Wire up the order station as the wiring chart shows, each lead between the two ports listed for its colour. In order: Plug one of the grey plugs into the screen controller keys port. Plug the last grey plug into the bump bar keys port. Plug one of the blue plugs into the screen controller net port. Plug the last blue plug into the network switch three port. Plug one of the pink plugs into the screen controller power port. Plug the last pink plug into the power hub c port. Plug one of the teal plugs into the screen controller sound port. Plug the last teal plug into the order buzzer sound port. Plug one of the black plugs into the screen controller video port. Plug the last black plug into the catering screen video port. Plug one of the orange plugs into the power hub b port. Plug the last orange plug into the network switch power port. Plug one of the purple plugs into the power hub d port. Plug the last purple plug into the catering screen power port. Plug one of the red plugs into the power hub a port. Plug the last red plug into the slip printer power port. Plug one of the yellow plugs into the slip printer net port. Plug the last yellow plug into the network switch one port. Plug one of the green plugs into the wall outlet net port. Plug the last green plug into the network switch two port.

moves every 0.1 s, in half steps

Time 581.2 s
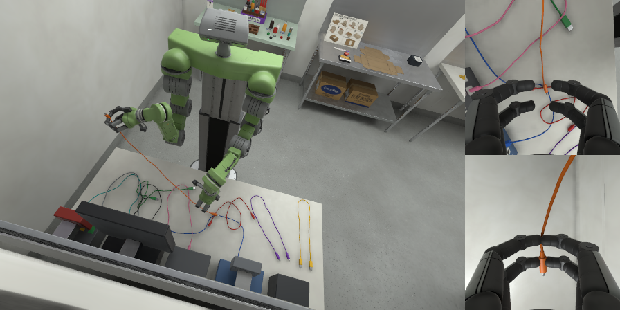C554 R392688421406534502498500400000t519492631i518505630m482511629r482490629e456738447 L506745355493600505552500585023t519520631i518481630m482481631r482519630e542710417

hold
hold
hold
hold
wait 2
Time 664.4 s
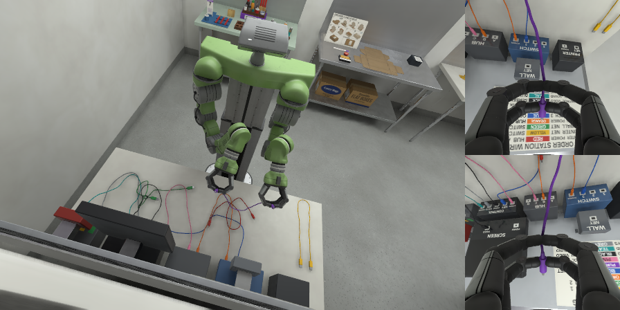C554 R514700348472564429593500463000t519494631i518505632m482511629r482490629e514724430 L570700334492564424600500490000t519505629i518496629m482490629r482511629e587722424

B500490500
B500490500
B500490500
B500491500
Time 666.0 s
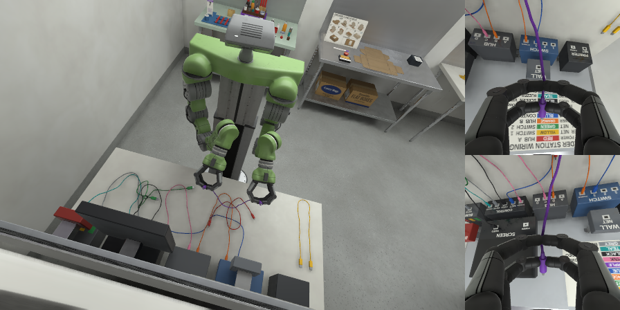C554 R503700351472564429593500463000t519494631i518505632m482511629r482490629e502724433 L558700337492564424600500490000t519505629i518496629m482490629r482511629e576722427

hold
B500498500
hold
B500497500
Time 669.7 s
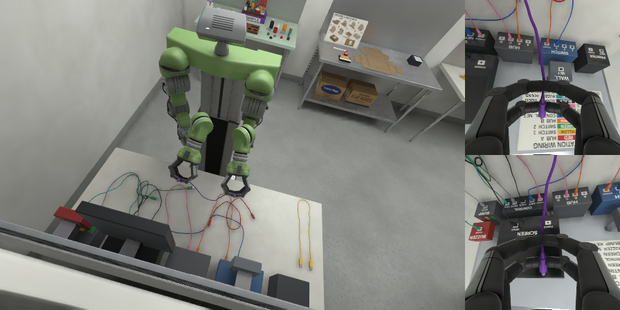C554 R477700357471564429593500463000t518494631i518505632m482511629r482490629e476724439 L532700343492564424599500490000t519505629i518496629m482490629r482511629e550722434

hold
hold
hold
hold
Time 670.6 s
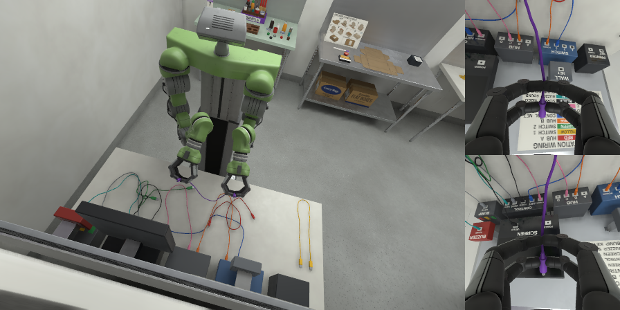C554 R477700357471564429593500463000t518494631i518505631m482511629r482490629e476724439 L532700343492564424599500490000t519505629i518496629m482490629r482511629e550722434

hold
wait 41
R496504504502500498500 L488512499504500498500
R490510503506498497500 L475528493510502497500
R479520504511498495500 L453554487519502496500
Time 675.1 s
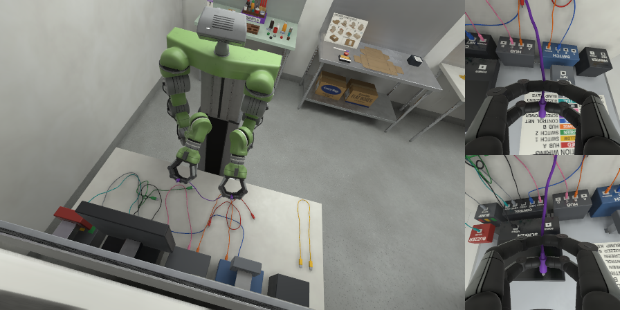C554 R476701357473567431593500463000t518494631i518505631m482511629r482490629e475724439 L529704342493568427599499489000t519505629i518496629m482490629r482511629e549722433

R470532503515496494500 L436576479527504493500
R459544504521496492500 L422592475531504491500
R453550505527494491500 L419598473533504492500
R449554504529494491500 L417600473533504490500
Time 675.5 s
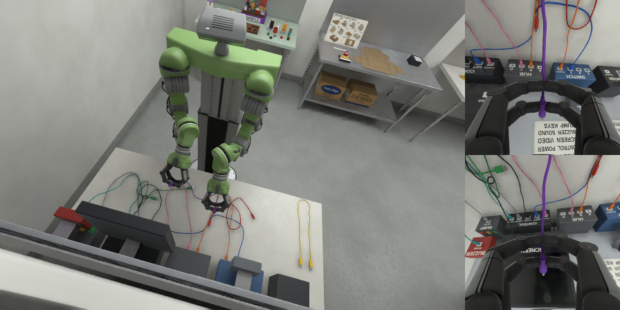C554 R467711358480579442594500467000t518494631i518505631m482511629r482490629e469723439 L513724336496584445599496486000t519505629i518496629m482490629r482511629e543721426

R449554504529494489500 L417600473533504490500
R451554505529494489500 L416600475533506492500
R451554505529494491500 L417600473533506492500
R451556505529494491500 L417600473533504490500
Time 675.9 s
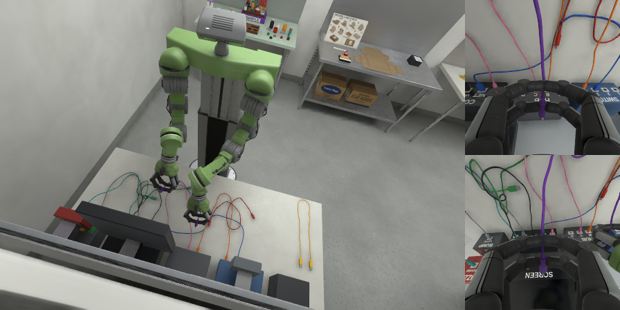C554 R457724359488591460596500471000t518494631i518505631m482511629r482490629e462721439 L495746331502595468598492482000t519505629i518496629m482490629r482511629e533718414

R451556505527496491500 L421598471531504489500
R451556505527496491500 L433592470527504491500
R453552503527494493500 L451582470523504494500
R459546504525494495500 L473568473516502498500
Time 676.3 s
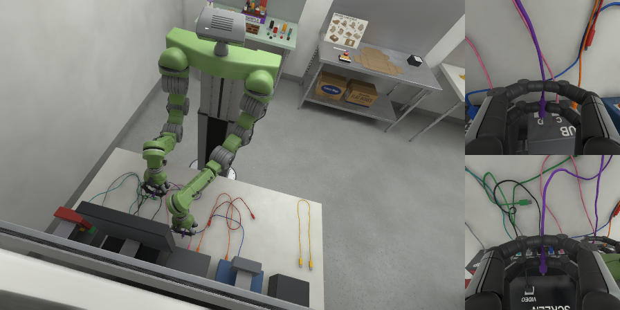C554 R446736359495598479597500475000t518494631i518505631m482511629r482490629e456718437 L483766325509599488597489477000t519505629i518496629m482490629r482511629e521711399

R469536505521496496500 L489552475510500501500
R479524506512498497500 L496536479504500502500
R487512505506500499500 L499522488502500502500
R496504504504500500500 L502510496
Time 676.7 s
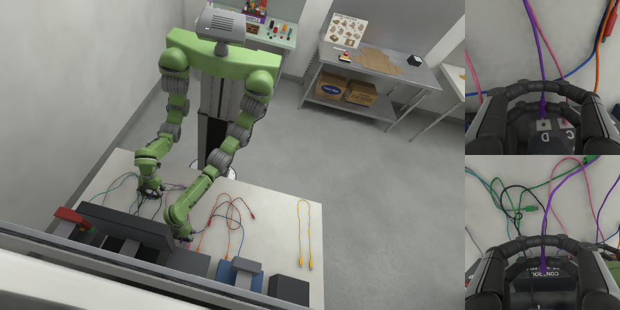C554 R442741360497599488597500476000t518494631i518505631m482511629r482490629e453716436 L481773321509599492597489477000t519505629i518496629m482490629r482511629e517708392

hold
L502498500
Re502468516
Re502468516
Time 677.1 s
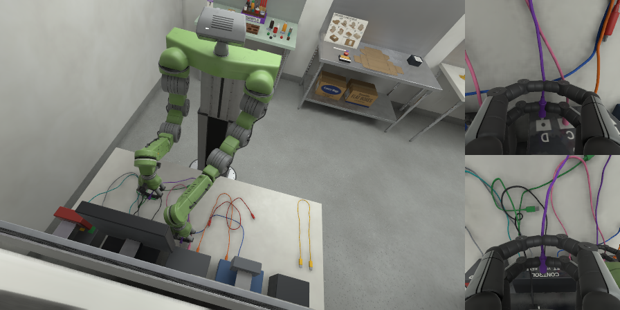C554 R442741360497599488597500476000t518494631i518505631m482511629r482490629e453715435 L481773321508599492597490477000t519505629i518496629m482490629r482511629e518708392

Re502468516
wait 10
L502498500
L502498498
L503498492
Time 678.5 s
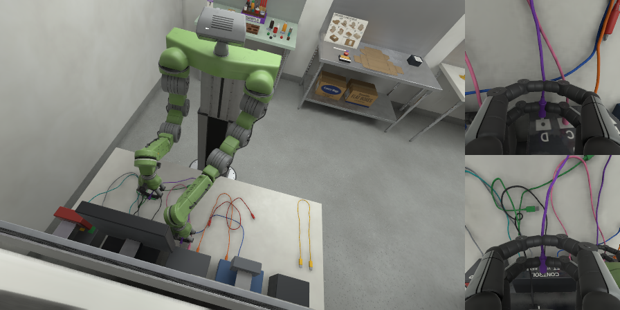C554 R442741360497599488597500476000t518494631i518505631m482511629r482490629e453715435 L481773320508599492597490477000t519505629i518496629m482490629r482511629e517708391

L501498488500500498500
L499496488
L499498490
L499498492
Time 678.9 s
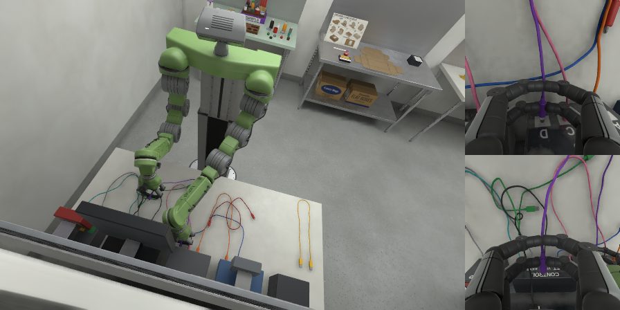C554 R442741360497599488597500476000t518494631i518505631m482511629r482490629e453715435 L481773317509599492597489477000t519505629i518496629m482490629r482511629e516704388

L499496492498500502500
L499496490496500502500
L500496486492502501500
L498494484494502501500
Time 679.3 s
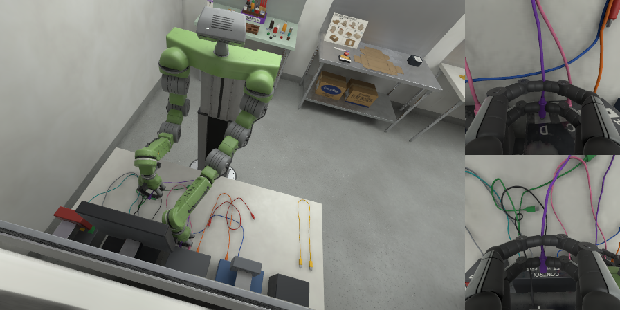C554 R442741360497599488597500476000t518494631i518505631m482511629r482490629e453715435 L481773316509599490597489477000t519505629i518496629m482490629r482511629e516704388

L496494481
L496494477
L496494479
R500502498 L496494477
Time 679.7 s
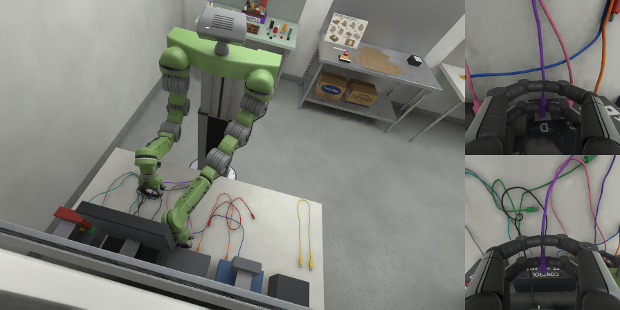C554 R442741361497599488597500476000t518494631i518505631m482511629r482490629e453715435 L480773314509599489597489478000t519505629i518496629m482490629r482511629e515701385

hold
L498494478
L498494480
L501494488
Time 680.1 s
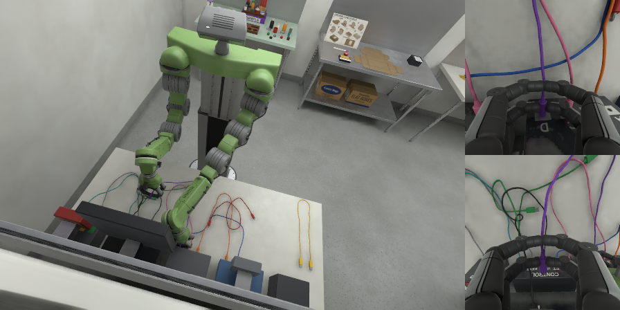C554 R442741361497599488597500476000t518494631i518505631m482511629r482490629e453715435 L480773314509599489597489478000t519505629i518496629m482490629r482511629e514700385

L502494498
L502494500
L502494500
Lm500531473
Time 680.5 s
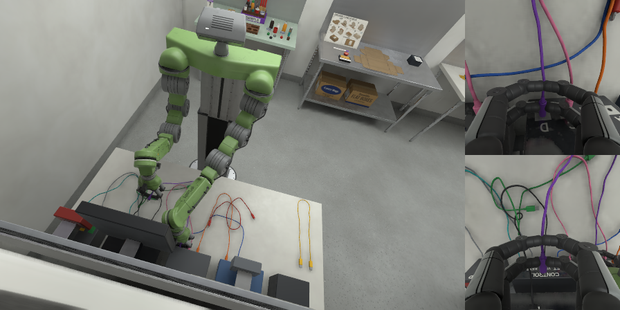C554 R442741360497599488597500476000t518494631i518505631m482511629r482490629e453715435 L480773314509599488597489477000t519505629i518496629m482490629r482511629e516704387

hold
hold
hold
hold
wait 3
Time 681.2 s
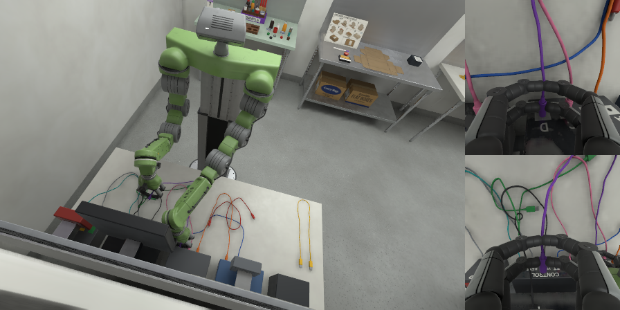C554 R442741360497599488597500476000t518494631i518505631m482511629r482490629e453715435 L481773314509599489597489477000t519505629i518496629m482490629r482511629e516703387

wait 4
Lt500481484i500529473m500530475r500470475
Lt500490491i500518486m500520486r500479486
Lt500504499i500498498m500503498r500496498
Lt500511501i500487501m500493501r500506501
Lt500512502i500485502m500492501r500507501
Lt499510502i500486502m500492501r500507501
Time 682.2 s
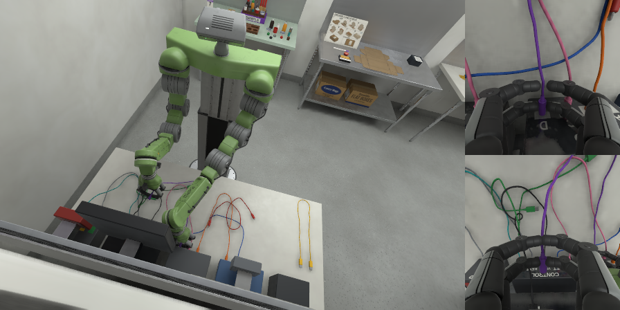C554 R442741360497599488597500476000t518494631i518505631m482511629r482490629e453715435 L481773314508599488597489477012t519515630i518487629m482485630r482515630e516703387

Lt500503501i500494501m500496501r500504501
Lt500499500i500499500m500499500
L504496504i500502500m500501500
L505490507
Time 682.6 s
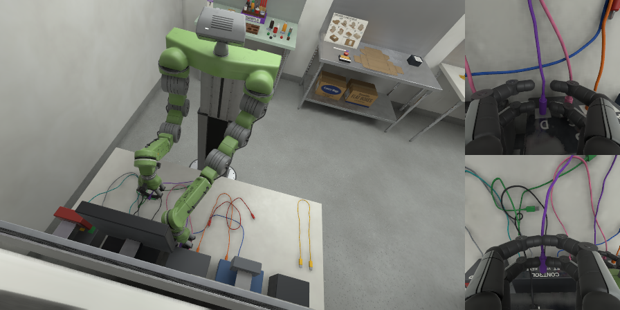C554 R442741360497599488597500476000t518494631i518505631m482511629r482490629e453715435 L480773314509599488597489477020t519518631i518481630m482482631r482518630e516703387

L505480511
L508468517r500499500
L523460529
L559462547500500504500
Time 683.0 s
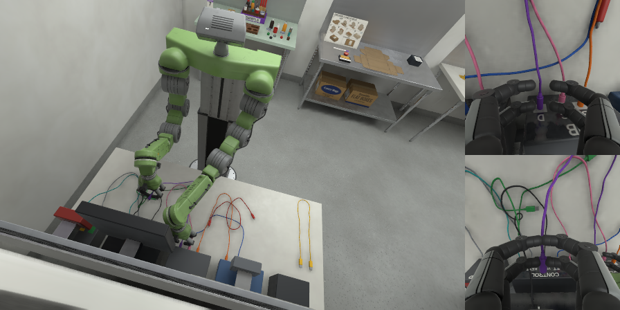C554 R442741360497599488597500476000t518494631i518505631m482511629r482490629e453715435 L482767317508599488597489477019t519517631i518483630m482482630r482518631e518706391

R506496499 L592468563501500506500
R521492488 L609472568503500506500
R541486472498500500500 L611472569503500506500
R566480449 L611476567504500504500
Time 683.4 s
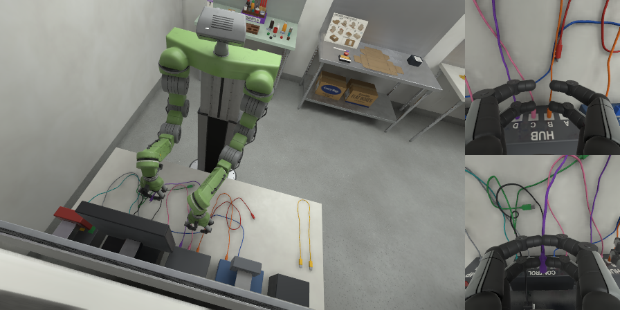C554 R446740357497599488597500476000t518494631i518505631m482511629r482490629e455714432 L503760331503599488597495477019t519517631i518483630m482482630r482517631e533717406

R586472429498500502500 L607476566504500504500
R599468421496500502500 L604478562504500504500
R596472418 L593480555504500504500
R571486419500498498500 L566486542
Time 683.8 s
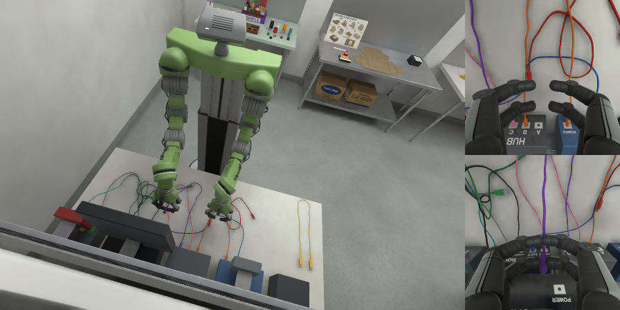C554 R465735341496599487597501476000t518494631i518505631m482511629r482490629e463709417 L524756343498599489597499476019t519517631i518483630m482482630r482517631e545720420

R541502424504498496500 L539492527502500500500
R509516435506500497500 L517496512
R492520449506500497500
R488516466504500496500
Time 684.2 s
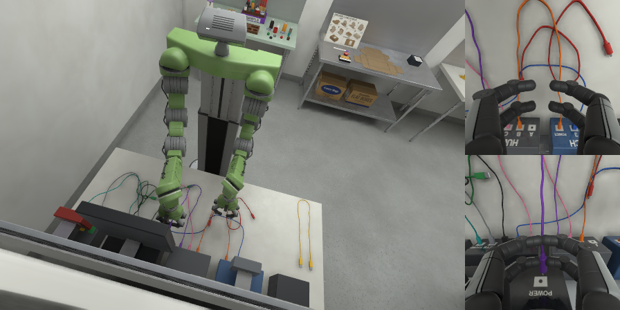C554 R470737326498600493597501477000t518494631i518505631m482511629r482490629e465702403 L529755346498599489597500476019t519517631i518483630m482482630r482517631e548720423

R492508483
R494502495
R498498502e495460506
hold
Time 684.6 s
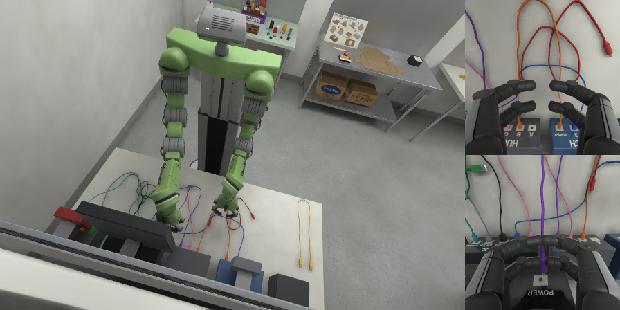C554 R469738324499600494597500477000t518494631i518505631m482511629r482490629e464701401 L529755347498599489597500476019t519517631i518483630m482482630r482517631e548720423

R498500504500500500500
Re499458506
Re499458506
hold
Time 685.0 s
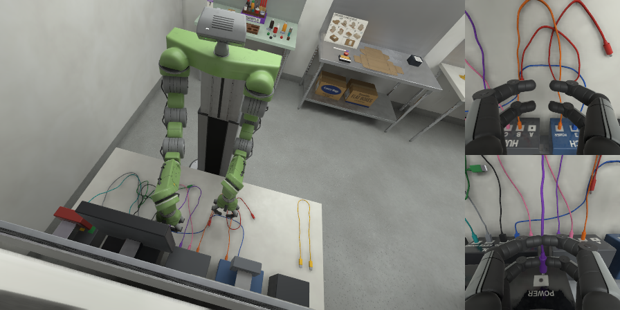C554 R469739324499600494597500477000t518494631i518505631m482511629r482490629e464701401 L529755346498599490597500476019t519517631i518483630m482482630r482517631e548720423

L498498502
Re499458506
Re499458506
R500498502
hold
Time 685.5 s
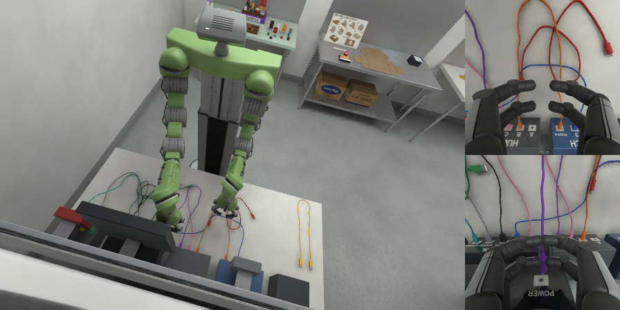C554 R469739324499600494597500477000t518494631i518505631m482511629r482490629e464701401 L529755346498599489597500476019t519517631i518483630m482482630r482517631e547720423

hold
hold
hold
hold
hold
R500498504
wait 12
R498498502
R496498500
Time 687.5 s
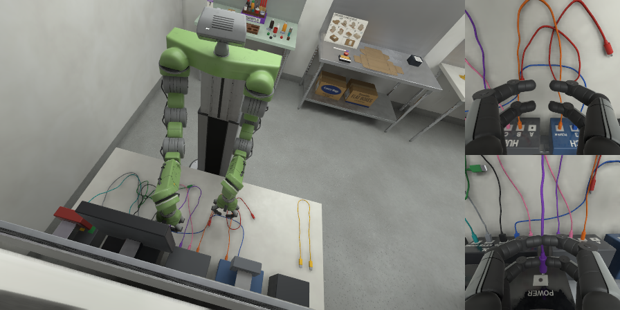C554 R469739323498600494597500477000t518494631i518505631m482511629r482490629e464701400 L529755346498599489597500476019t519517631i518483630m482482630r482517631e547720423

R492498497
R489498493
R489498493
R493496493
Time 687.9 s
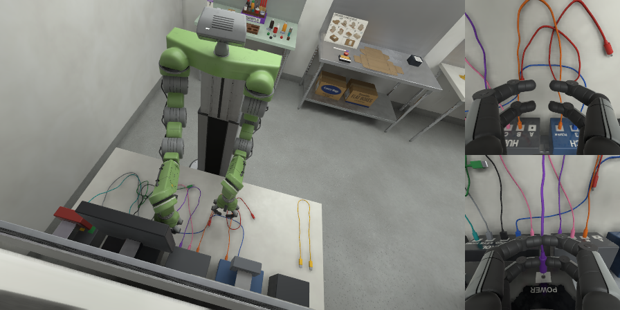C554 R467738322499600494597500477000t518494631i518505631m482511629r482490629e463699399 L529755346498599489597500476019t519517631i518483630m482482630r482517631e547720423

R497498494
R497498492
R497496490496502502500m500467472
R495494487494500501500
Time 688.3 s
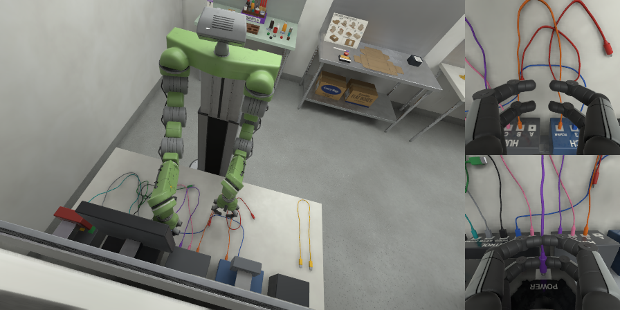C554 R467739320498600493597500476000t518494631i518505631m482511629r482490629e463698398 L529755346498599489597500476019t519517631i518483630m482482630r482517631e547720423

R494494485 L500500502
R492494483
R492494481
R492496481
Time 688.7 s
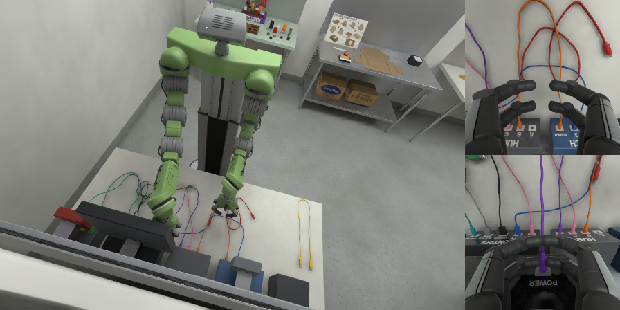C554 R467738318498600492597500476000t518494631i518505631m482510629r482490629e463696397 L529754347498599489597499476019t519517631i518483630m482482630r482517631e547720423

R492496479t500524478
R490496479r500533472
hold
R490496481
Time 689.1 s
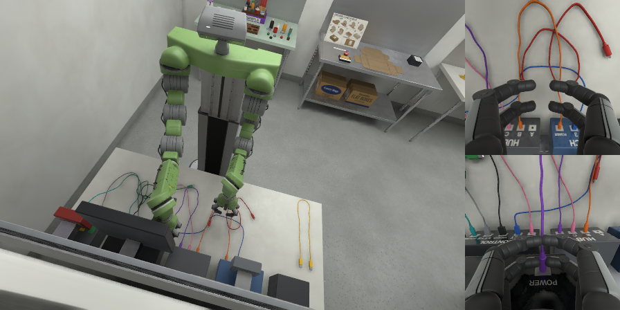C554 R467738318499600492597499476000t518494631i518505631m482510629r482490629e463696396 L529754348498599489597499476019t519517631i518483630m482482630r482517631e547720423

R493496491
R496496500
R498496502
hold
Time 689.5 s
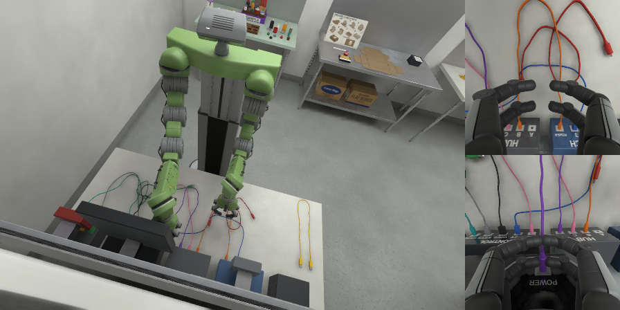C554 R467738318498600491597500476000t518494631i518505631m482510629r482490629e463698397 L529755346498599490597500476019t519517631i518483630m482482630r482517631e547720423

hold
hold
Rt500523479i500467466m500468473r500532472
Rt500516485i500475477m500475481r500525481
Rt500501495i500494492m500492494r500509494
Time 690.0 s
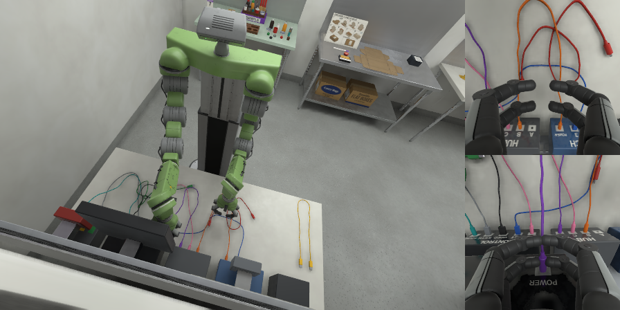C554 R467738318498600492597500477000t518494631i518505631m482510629r482490629e463697397 L529755346498599489597500476019t519517631i518483630m482482630r482517631e548720423

Rt500490500i500510499m500505501r500495501
Rt500489500i500513500m500507501r500493501
Rt500490501i500514501m500507501r500492501
Rt500496500i500507501m500505501r500495501
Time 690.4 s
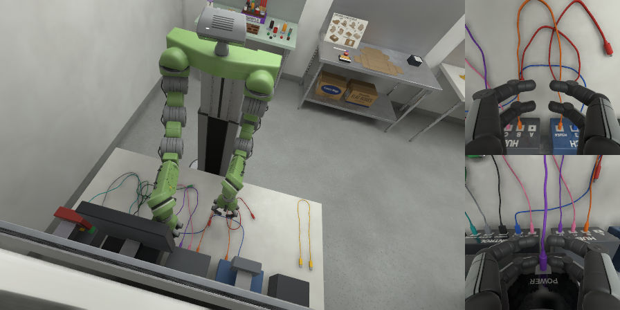C554 R466738317498600492597500477017t518483631i518516630m482516630r482484630e463697397 L529755346498599490597500476019t519517631i518483630m482482630r482517631e548720423

Ri500502500m500502500r500499500
Rt500501500i500499500m500499500
R501490508m500499500
R501484510
